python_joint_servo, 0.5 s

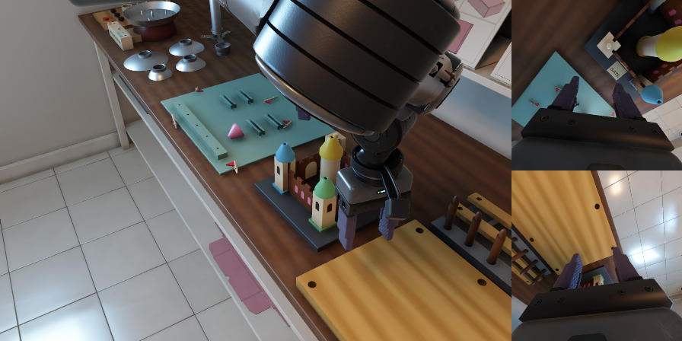R joints 72 72 -109 123 -62 -23 40, 301 -340 222, 0 0 -100, -99 -11 0, 57. L joints 69 30 -111 112 -68 -38 -45, 338 136 175, 15 5 -99, -56 -82 -12, 63. Torso joints 705. Base. Camera 67 -816 748, 11 78 -61, 98 -17 -4
right.servo_j([1.265, 1.250, -1.899, 2.141, -1.075, -0.403, 0.694])
right.gripper.move(0.057)
left.servo_j([1.196, 0.524, -1.941, 1.948, -1.181, -0.656, -0.780])
left.gripper.move(0.063)
torso.move(0.705)
base.move(0.000, 0.000, 0.000)

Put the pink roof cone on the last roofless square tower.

right.servo_j([1.265, 1.249, -1.899, 2.140, -1.075, -0.404, 0.694])
left.servo_j([1.018, 0.871, -2.108, 2.092, -0.643, -1.047, -0.807])
